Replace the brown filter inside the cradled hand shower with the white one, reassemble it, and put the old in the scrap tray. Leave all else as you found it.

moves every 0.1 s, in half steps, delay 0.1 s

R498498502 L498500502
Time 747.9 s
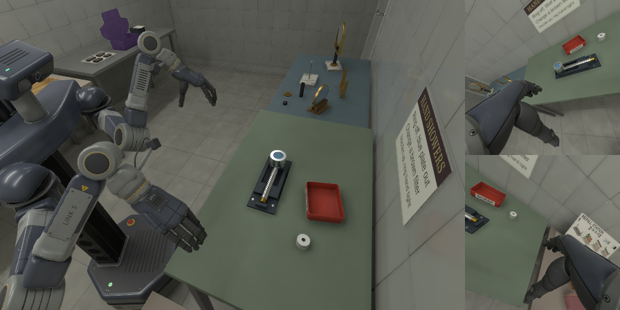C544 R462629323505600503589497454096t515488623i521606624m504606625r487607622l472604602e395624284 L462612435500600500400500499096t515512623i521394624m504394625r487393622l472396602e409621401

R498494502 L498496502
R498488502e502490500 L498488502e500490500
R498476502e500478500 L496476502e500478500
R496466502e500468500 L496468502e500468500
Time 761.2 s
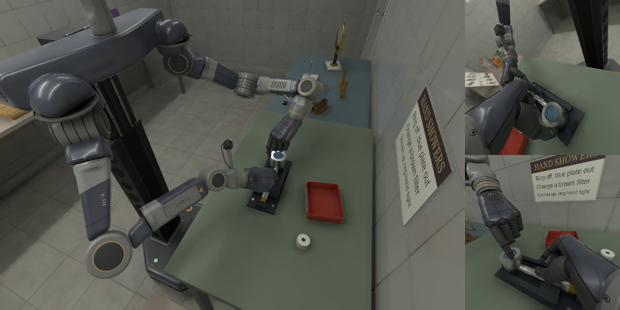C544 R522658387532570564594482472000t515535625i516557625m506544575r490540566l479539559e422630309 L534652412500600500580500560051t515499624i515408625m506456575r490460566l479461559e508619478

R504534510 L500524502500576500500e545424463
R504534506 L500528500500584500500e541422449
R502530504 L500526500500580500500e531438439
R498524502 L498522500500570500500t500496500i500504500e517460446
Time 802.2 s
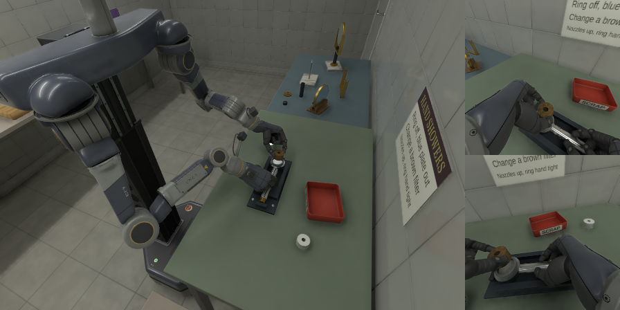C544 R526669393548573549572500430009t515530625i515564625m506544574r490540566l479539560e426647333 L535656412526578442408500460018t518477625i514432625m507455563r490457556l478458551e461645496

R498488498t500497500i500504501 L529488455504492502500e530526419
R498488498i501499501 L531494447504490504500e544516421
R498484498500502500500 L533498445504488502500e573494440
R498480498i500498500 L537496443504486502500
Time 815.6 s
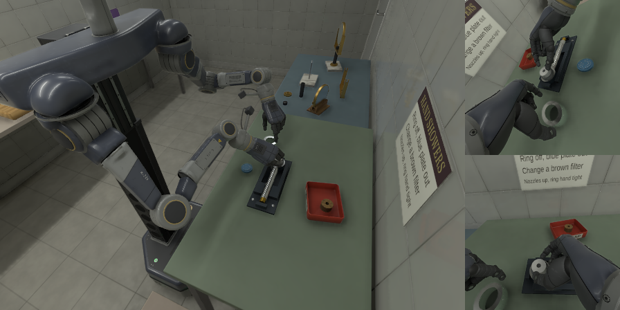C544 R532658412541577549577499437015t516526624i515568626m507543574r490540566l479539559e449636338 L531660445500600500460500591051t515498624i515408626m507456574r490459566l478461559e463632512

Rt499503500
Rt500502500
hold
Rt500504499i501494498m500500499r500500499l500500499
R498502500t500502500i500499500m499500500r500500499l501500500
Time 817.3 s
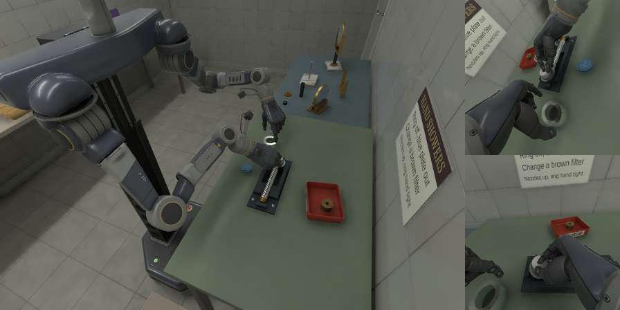C544 R532662412542575550578498437000t516535624i517556624m506544574r490540566l479539560e447638339 L531660445501600500460500591051t515498624i515408626m507456574r490459566l478461559e463631512

R498506496t498492500i496515502
R498494496t498492500i496516502
R498480496t500498500i496515502e514488496
R500470496t501501500i497513501
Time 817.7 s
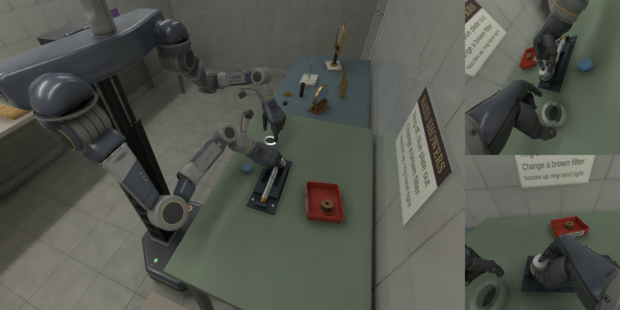C544 R532661412541576550578499437012t514527624i515563625m506544574r490540566l479539560e447638339 L531660445500600500460500591051t515498624i515408626m507456574r490459566l478461559e463632512

R498472498t501502500i499504500
R496480500i501494499
R496488500t500501500i501492499
Ri501493500
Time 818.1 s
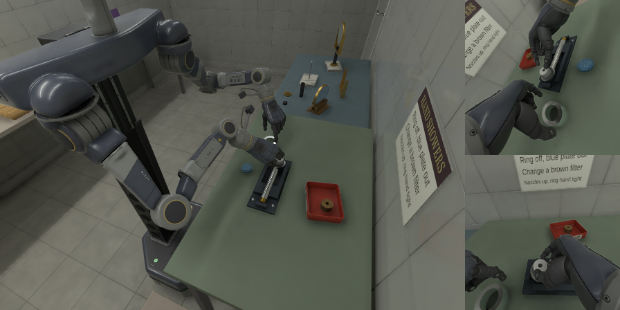C544 R532656411541577549577499437013t515529624i514569626m506543574r490540566l479539560e450636338 L531660445500600500460500591051t515498624i515408626m507456574r490459566l478461559e463632512

hold
hold
R498502498t500502500i500496500
R500506500t500503501i501494500
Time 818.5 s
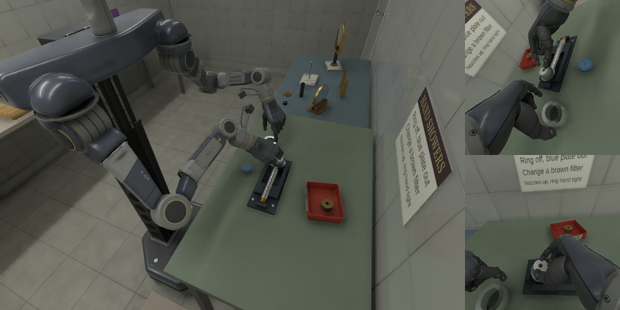C544 R532656412541577549577499437010t515529624i515564626m506543574r490540566l479539560e450636338 L531660445500600500460500591051t515498624i515408626m507456574r490459566l478461559e463632512

R500512500i501494500
R500516502t500504500i501494500
R502518500t500506500
R502518500t500505499i500496499
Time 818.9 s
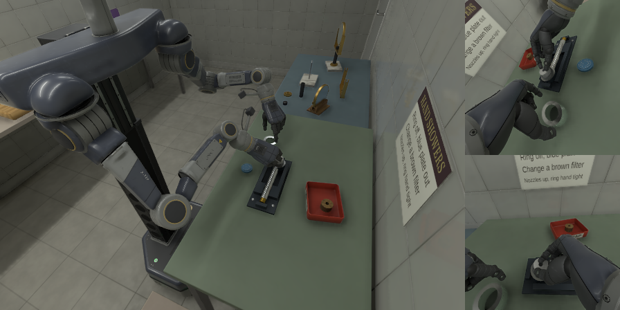C544 R533659412541577549577499437003t515533625i516557626m506544574r490540566l479539560e449637339 L531660445500600500460500591051t515498624i515408626m507456574r490459566l478461559e463632512

R500518500t501511497i502490496m500500498r500500498l500500498
R496516500t500502500i500501500m500500501r500501500l501500500
R496516498i499503501m500500501r500500501l500500501
R500518498t497499501r500500501l500500501e500500498
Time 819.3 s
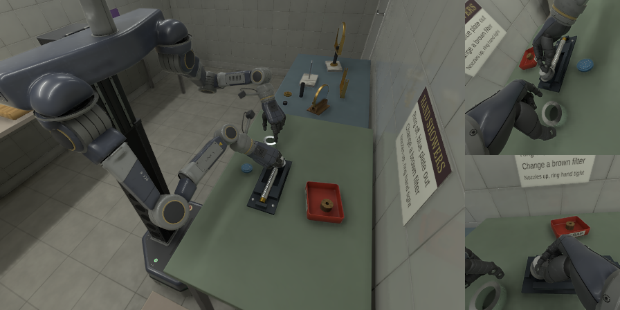C544 R533662412541576550577499437000t518539624i517553625m506543574r490540566l479539559e448638340 L531660445501600500460500591051t515498624i515408626m507456574r490459566l478461559e463631512

R502520498t497500499i500498499
R502520498t497504498i501494498m500500497r500500497l500500498
Rt497503499i501496499l501500497
R500514498l501500498
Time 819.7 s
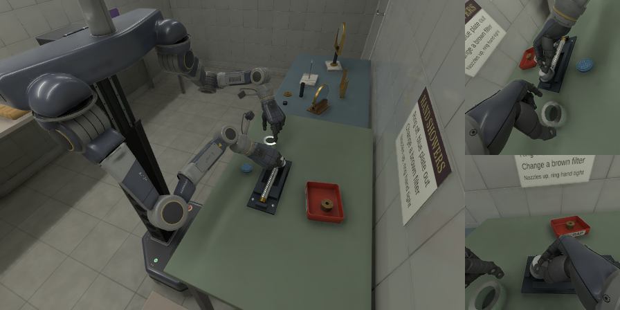C544 R533662412542576550578499437000t520539623i517553625m506544573r490540565l479539559e448638339 L531660445501600500460500592051t515498624i515408626m507456574r490459566l478461559e463632512

R500504498t496501500i500500499
R500492500t496494500i499506500m500500502r500500501l500500501
R500480500t495491501i498511501r500500502l500500502
R498468498500500500500t497490500m500500502
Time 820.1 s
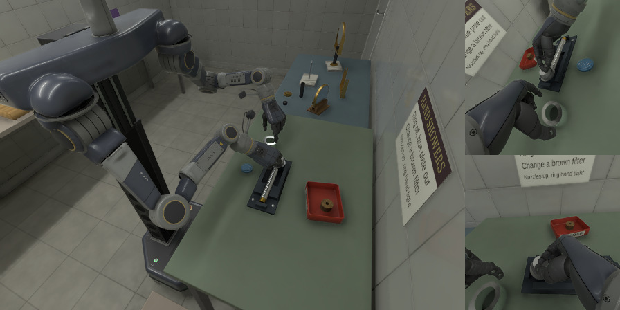C544 R533661412541577550577500437000t517537624i516556624m506544573r490540564l479539558e448638339 L532660445500600500460500591051t515498624i515408626m507456574r490459566l478461559e463632512

R496470498t499494500
R496480498t500498500
R496490500
R498496500
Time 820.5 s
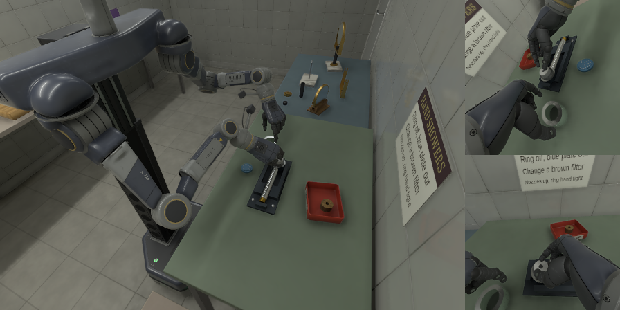C544 R533656412541577550577500437010t515529624i515564626m506544574r490540566l479539559e450636339 L531660445501600500460500591051t515498624i515408626m507456574r490459566l478461559e463632512

hold
hold
R484500496t500497500i500504500e494500490
R466502493502496498500t500488500i500512500
R442504485504494498500t500481500i500520500
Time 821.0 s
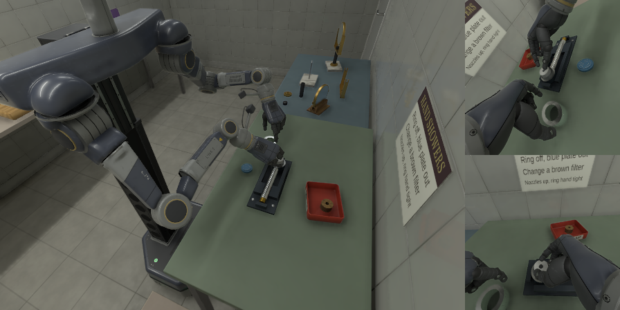C544 R532656412541576550577500437010t515529624i515564626m506544574r490540566l479539559e450636339 L531660445500600500460500591051t515498624i515408626m507456574r490459566l478461559e463631512

R421508480504492496500t500483500e423536472
R407516478506492496500e403538470
R403522480506492496500e393532471
R418526484504492498500
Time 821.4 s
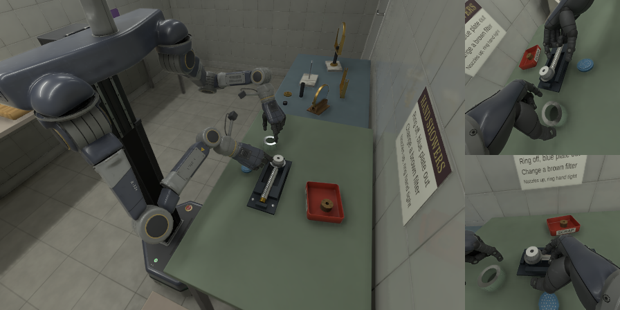C544 R516659408540574554581500441039t515510625i515584626m506544574r490540566l479539559e433643333 L531660445500600500460500591051t515498624i515408626m507456574r490459566l478461559e463632512

R436530488502494498500
R456526491
R474520495
R488512498500500502500
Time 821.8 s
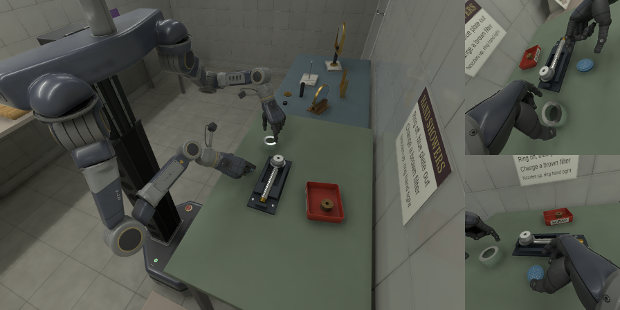C544 R502664406540572557583499444041t515508624i515584626m506544574r490540566l479539559e418645327 L531660445500600500460500591051t515498624i515408626m507456574r490459566l478461559e463632512

hold
hold
hold
R498504502
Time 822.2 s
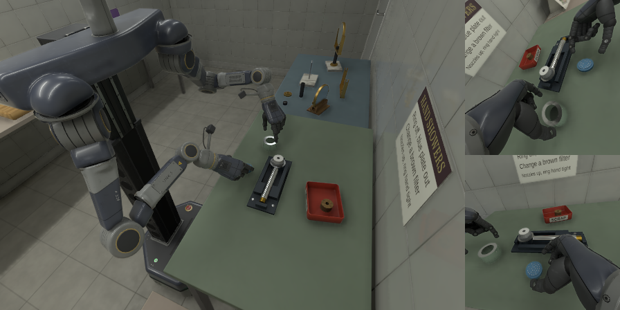C544 R501666406539572558583500444041t515508624i515584626m506544574r490540566l479539559e417645326 L531660445500600500460500591051t515498624i515408626m507456574r490459566l478461559e463632512

R502512506
R506522512
R508528516
R506530516
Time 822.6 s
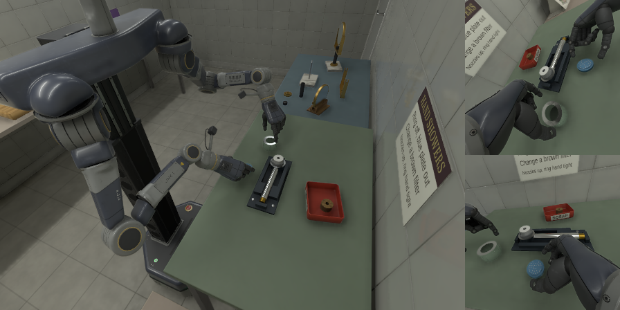C544 R502669407539572557583500444041t515508624i515584626m506544574r490540566l479539559e417646328 L531660445500600500460500591051t515498624i515408626m507456574r490459566l478461559e463632512

R506526514t500505500i500497500
R504518508i500496500
R500510506t500505500
R500504502t500504500i500496500
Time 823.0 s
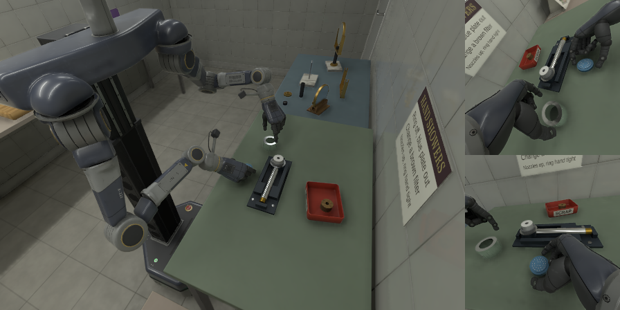C544 R504675410539572557583500444035t515512624i515581626m506544574r490540566l479539559e417648331 L531660445500600500460500591051t515498624i515408626m507456574r490459566l478461559e463632512

Rt500503500i500495500
Rt500503500i500495500
Rt500504500i500494500
Rt500504500i500494500
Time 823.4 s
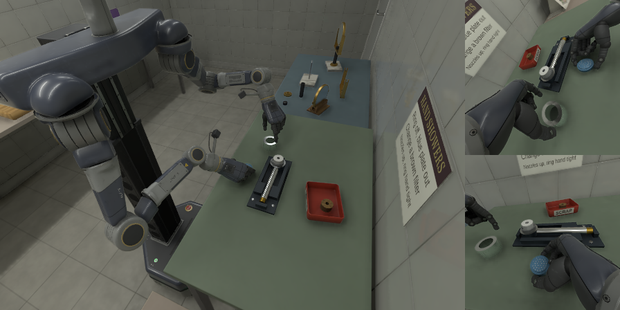C544 R504675410539572558583500444029t515516624i515576626m506544574r490540566l479539559e417648332 L531660445500600500460500591051t515498624i515408626m507456574r490459566l478461559e463632512

Rt500500499i500498500
Rt500506499i500494499m500500499
Rt501512498i501489497m500500497r500500497l500500498
R498492500t501515498i502486497
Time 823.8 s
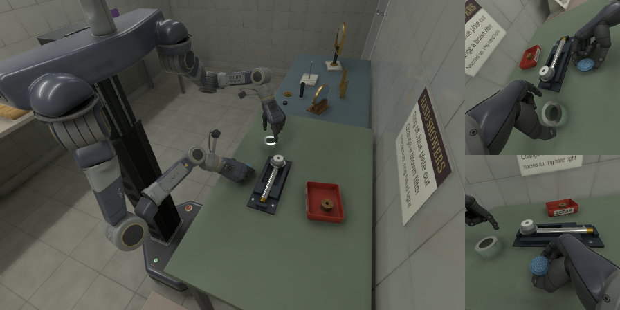C544 R504675410539572557583500444027t515517624i515574626m506544573r490540566l479539559e417648332 L531660445500600500460500591051t515498624i515408626m507456574r490459566l478461559e463632512

R498482500m500500497r500500497l501500497
R502464500t501516497i501486497m500500497r500500497e512498502
R508448498i501486497m500500497r500500497l501501498e518500506
R520436500500502500500m500500497r500500497l500500498e526502517
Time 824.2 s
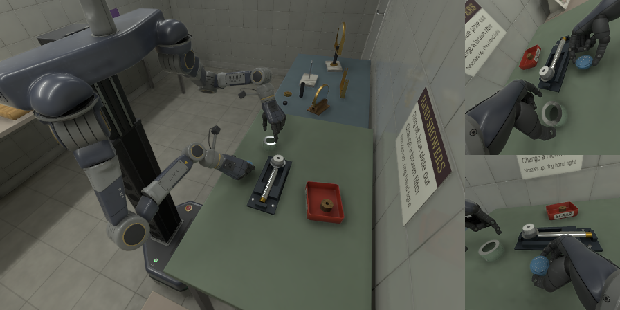C544 R505669410539572557583500444026t515518624i515573625m506544569r490540562l479539556e418648332 L531660445500600500460500591051t515498624i515408626m507456574r490459566l478461559e463632512

R536432499e543498523
R558444501500504500500t501515498m500500497r500501497l500500498e566488516
R576462502500508498500e584476512
R588482502500510498500m500500497l500501498e584468510
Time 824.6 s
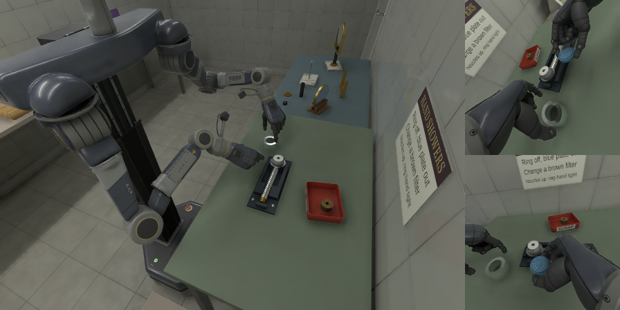C544 R515657411540572556581500442026t515518624i515573625m506544566r491540558l479540554e428647336 L531660445501600500460500591051t515498624i515408626m507456574r490459566l478461559e463632512

R588496502500508498500m500501498r499501498e572468512
R568506500502506498500e550476513
R546510499502506500500
R522512497m500501499r500502499l500501499
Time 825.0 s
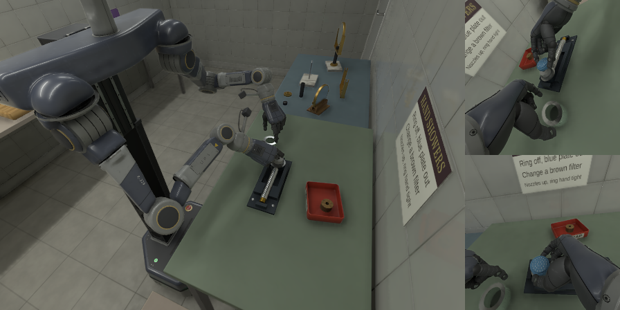C544 R532657411543572554578500438026t515518624i515573625m506545563r490541556l479540552e443641339 L532660445500600500460500591051t515498624i515408626m507456574r490459566l478461559e463632512

R506510498
hold
hold
hold
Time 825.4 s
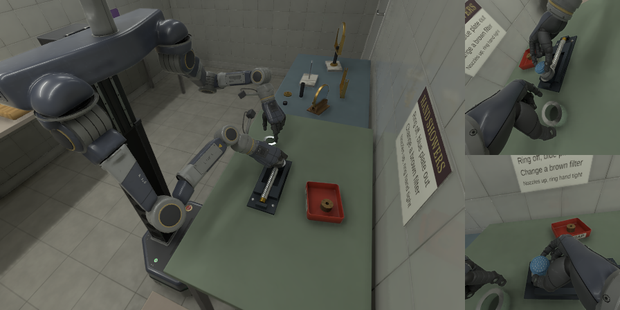C544 R535658411544572554577500437027t515518624i515573625m506545563r490543556l478541551e445640340 L531660445500600500460500591051t515498624i515408626m507456574r490459566l478461559e463632512

R498500498t501516497i502485497 L498506500
L498514498
R498504498 L498524498
R500506498 L500532498500502502500
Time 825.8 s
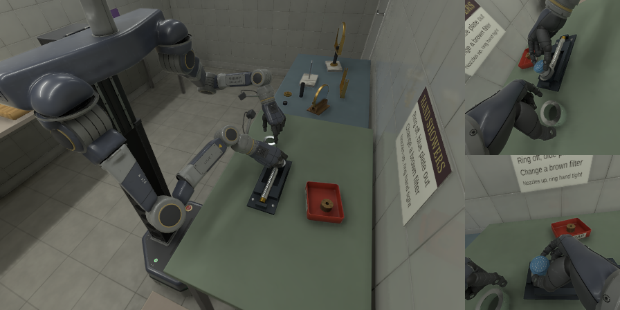C544 R535659411544572554577500437027t515518624i515573625m506545563r490543556l478541551e445640339 L531663445500600500460500592051t515498624i515408626m507456574r490459566l478461559e462632512

R500508498 L500534498
R500508498 L498530498t500496500i500503500
R498510500 L498522498i500504500
R496508500 L498512500t500496500
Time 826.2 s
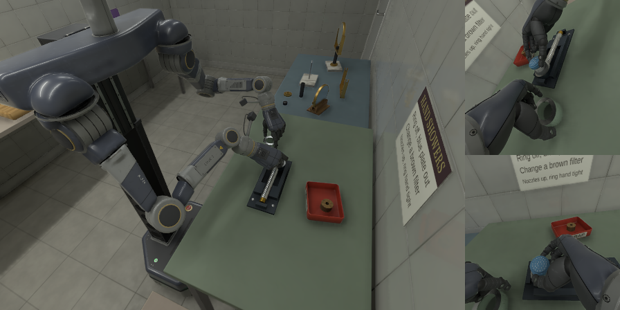C544 R535661411544572554577500437027t515518624i515573625m506545563r490543556l478541551e444640340 L532670445499600500461500592048t515497624i515410626m507456574r490459566l478461559e461635510

R496506500 Lt500496500i500504500
R498504498 Lt500496500i500504500
R498502498 Lt500496500
Lt500496500i500504500
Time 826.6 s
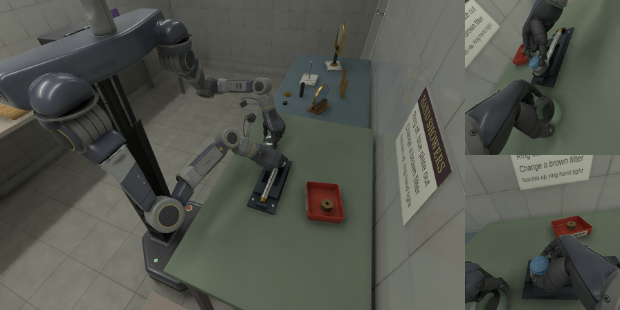C544 R535662411544572554577500437027t515518624i515573625m506545563r490543556l478541551e444641340 L532671445499600500460500592041t515492624i515415626m507456574r490459566l478461559e460635509

Lt500496500i500504500
Lt500496500i500504500
Rt500513498i501488498 Lt500501500i500500499
Rt500504500i500496500 Lt500493500i500507500m500500499r500500499
Rt500499500i500501500 Lt501485498i501515498m500500497r500500497l501500497
Rt500498500i500502500 Lt502478497i502521497
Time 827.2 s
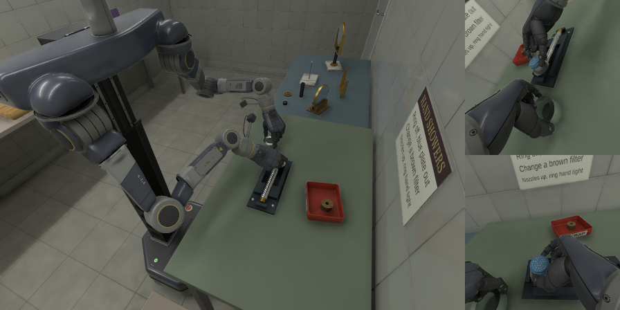C544 R535662411544572554577500437027t516518624i515573625m506545563r490543556l478541551e444641340 L532671445499600500460500592037t515489625i515418625m507456574r490459565l478461559e460635509

Rt500497500i500503500 L498498498m500500497r500500497
R498494500t500496500i500504500 L498490498t502477496i502523496m500500497r500500497l501500498
R498488500t500492500i500509500m500499505r500498504l500500503 L496480498m500500497l501500498
R496478498500498500500t500494500m500498507l500499503 L498460494t501477496m500500497r500500497l500500498
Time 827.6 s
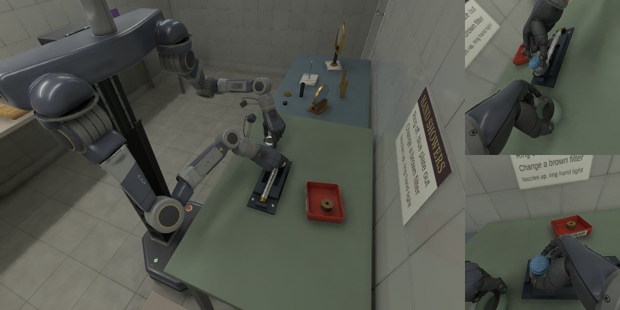C544 R535662411544572554577500437032t516514625i515577626m506545563r490543556l478541551e444641340 L532670445499600500460500592034t515487624i516419625m507456570r490460562l479461556e461635509

R494474494498496498500m500498507r500498507l501498506 L500438490500498500500m500500497l500500498
R490472480498492496500m500500506r500500504 L500424482500492500500m500500497r500499497l500500498e536472515
R481478462496484494500t500506500i500496500m500500505r500499506l501499505 L499422474500484500500e540472513
R466490439494472490500t500513500i500488500e419524458 L499436466500468500500m500499497l500499498
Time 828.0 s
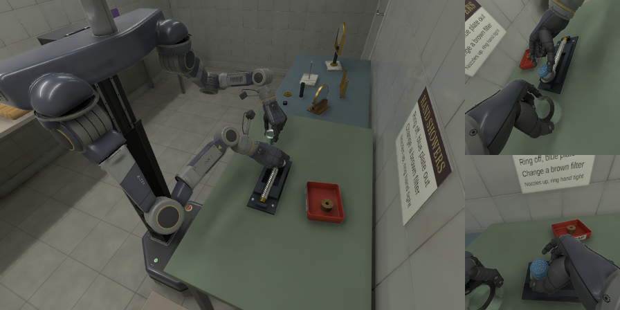C544 R534657409543572554580499439041t516508625i515584626m506543571r490541562l479539557e443640338 L532658443500600500458500591034t515487624i515419625m507456566r491459559l479461553e466631512

R458500421494464486500e381536465 L501456458500448500500r499499498
R460506419496464482500t500510500i500488500e389518457 L501476452500432500500
R466516431496466484500t499509500i500487500 L501490450500420500500
R477530453498476490500t499509500i500487500 L503498448500414500500r500499499l500499500
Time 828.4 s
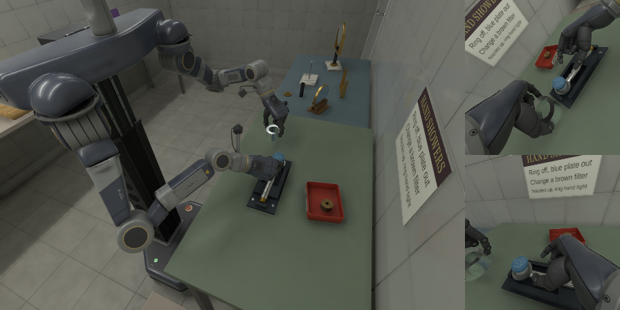C544 R526657395536571561591488460022t516521625i515572626m506543574r490540566l479539560e422645329 L533648434499600500429499570035t515487624i515419625m507455563r490458556l479460551e473630510

R489536472498486494500t500511500i500494500 L505500448500412500500
R496536492t500505500i500497500 L505500448500412500500
R500534502t500505498i501492498m500500499r500500499l500500499 L505498452502416498500
R500522504500500500500t500503500i500497500m499500500r500501500l500500499 L501500464502438498500
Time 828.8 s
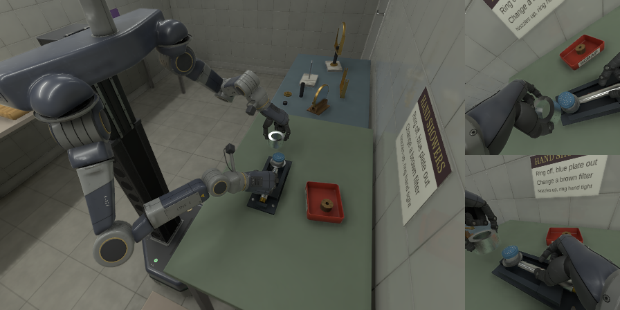C544 R523664388532570564594482472006t515532625i515561626m506543574r490540566l479539560e416642321 L534648423499600499401499513035t515487624i515419625m507455563r490457556l478459551e487634493

R498512502t500506498i501494498r500500499 L499500478500460500500
R496506502t501513496i502490496m500500497r500500498l500500498 L500502486500470500500e523492463
R496506502t500501500i500499500m500500501r500500501l500500501 L500502486500474500500e527484469
R498508500t501504499i501496499m500500499r500500499l500500499 L500500480500476500500e558444489
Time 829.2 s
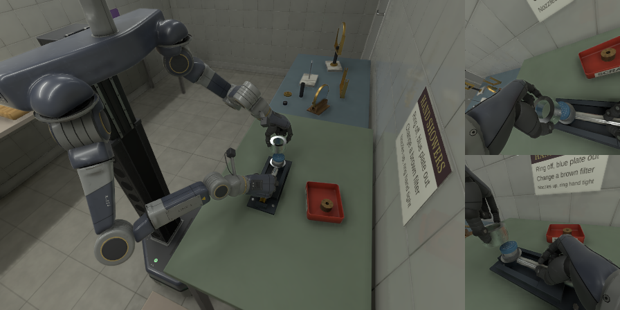C544 R524667389532570564594482472000t515539623i517553623m506543573r490540565l479539558e415643322 L535648417500600500403500476035t515487624i515419625m507455563r490457556l478459551e496634479

R500508500t500498501i500501501m500500497r500500497l501500497 L500504482500472500500e580404502
R500510500t500497501i499505501m500500501r500500501l500500501 L502510486502468500500e572400492
R498512500i498507502l500500502 L500512488500472500500e546430483
Ri498509502m500500502r500500502l500500502 L500510492e522462489
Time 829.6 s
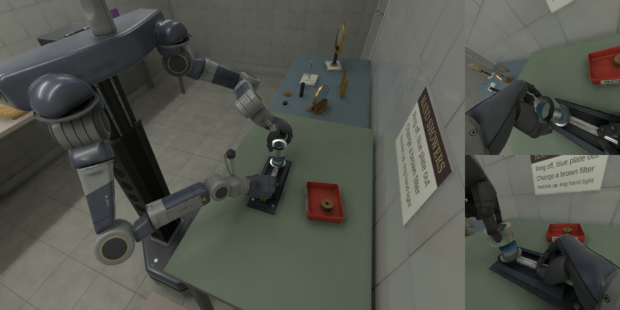C544 R524668389533569564594482472000t515538623i517552624m506543571r490540563l479539557e415643322 L535650413500600501410500456035t515487624i515419625m507455563r490457556l478459551e509618477

R498514500t500499501i498509503m500500501r500500501l500500501 L500506498498496502500e508484498
Ri498509503 L500502502
Ri497509502 L500502502500500500500
hold
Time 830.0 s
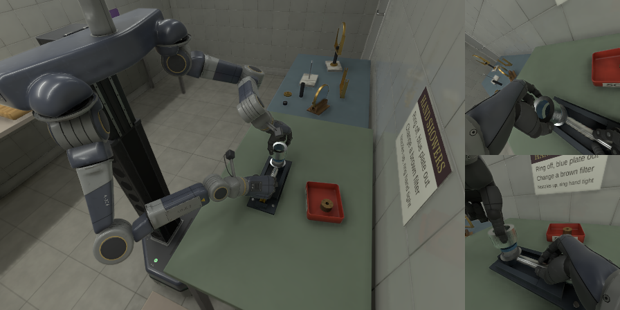C544 R524670388533569564594482472001t515536624i516560626m506543574r490540566l478539560e415643323 L535652412499600500413499450035t515487624i515419625m507455563r490457556l478459551e512612475

Ri499501500 L496498500
Ri499499500
Rt499502499i500497500 L498498500
Ri500496499
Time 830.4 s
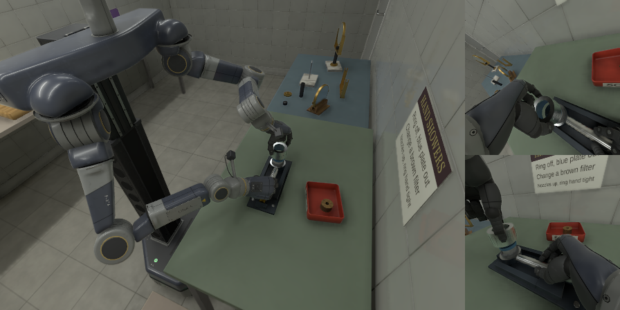C544 R524670389532570564594482472004t516535625i515564627m506543574r490540566l478539560e415643323 L535652412500600500413500450035t515487624i515419625m507455563r490457556l478459551e512613475

Rt498502499i500495499 Le506490500
Ri500494498 L498500500e508484502
L498502502e506484502
Ri500493498 L498506502e504488502
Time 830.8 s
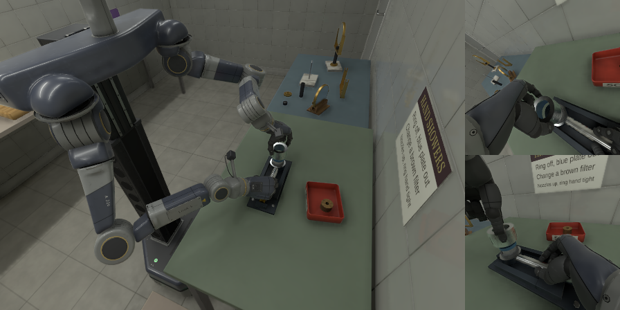C544 R524670389532570564594482472003t516535624i515562627m506543574r490540566l478539560e415643323 L535652412500600500413500450035t515487624i515419625m507455563r490457556l478459551e513611476

Ri500493498 L498510500e506486502
Rt499504499i501492498 L498512500e506486500
Rt500508498i502489497m500500498r500501498l501500498 L498516500e504490500
Rt501512496i503485495m500500497r500500497 L498520502e500498500
